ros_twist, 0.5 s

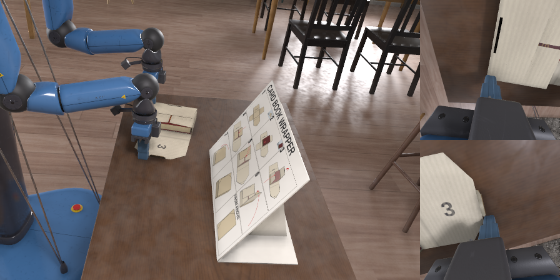R 425 -99 13, 0 -5 -100, -2 -100 5, 0. L 391 176 43, 1 3 -100, -4 -100 -3, 0. Base. Camera 631 -1012 749, -1 82 -58, 99 9 11

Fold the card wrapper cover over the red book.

right_twist: {linear: {x: 0.001, y: 0.010, z: 0.007}, angular: {x: 0.00, y: 0.00, z: 0.01}}
right_gripper: {position: 0.000}
left_twist: {linear: {x: 0.000, y: 0.000, z: 0.000}, angular: {x: 0.00, y: 0.00, z: 0.00}}
left_gripper: {position: 0.000}
cmd_vel: {linear: {x: 0.000, y: 0.000}, angular: {z: 0.000}}
